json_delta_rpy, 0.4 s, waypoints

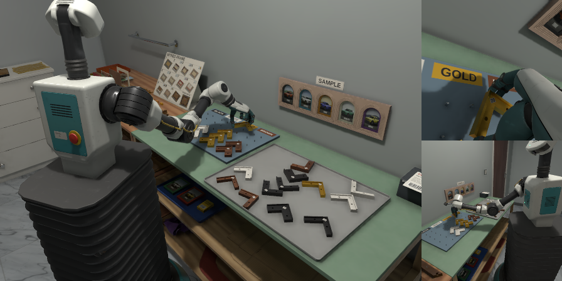R 668 -321 61, 2 -2 -100, 57 -82 3, 69, tips 15 5 124, 23 89 125, 6 89 125, -10 43 56, -22 42 51. Base. Camera -708 -773 754, 80 36 -47, 38 -92 -6

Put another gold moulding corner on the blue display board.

{"arm": {"position": {"x": 5.8, "y": 45.6, "z": -3.6}, "rotation": {"roll": -0.2, "pitch": -0.3, "yaw": -16.0}, "grip": 0.56, "thumb": {"thumb_x": 1.9, "thumb_y": 36.9, "thumb_z": -6.0}, "index": {"index_x": -1.2, "index_y": -20.0, "index_z": -1.0}, "middle": {"middle_x": -0.5, "middle_y": -18.7, "middle_z": -3.0}, "ring": {"ring_x": -0.2, "ring_y": -0.6, "ring_z": -0.2}, "little": {"little_x": 0.5, "little_y": -0.4, "little_z": 0.3}}}
